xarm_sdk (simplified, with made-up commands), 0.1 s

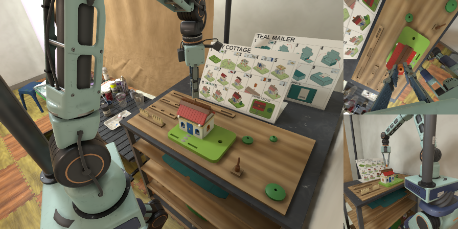R 439 189 217, 0 0 -100, -38 -92 0, 19. Base. Camera 113 -353 598, 30 74 -61, 89 -45 -11
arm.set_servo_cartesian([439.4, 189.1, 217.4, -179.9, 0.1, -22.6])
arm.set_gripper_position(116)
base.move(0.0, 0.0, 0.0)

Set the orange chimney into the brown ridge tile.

arm.set_servo_cartesian([439.9, 188.2, 216.4, -180.0, 0.0, -22.6])
arm.set_gripper_position(1)
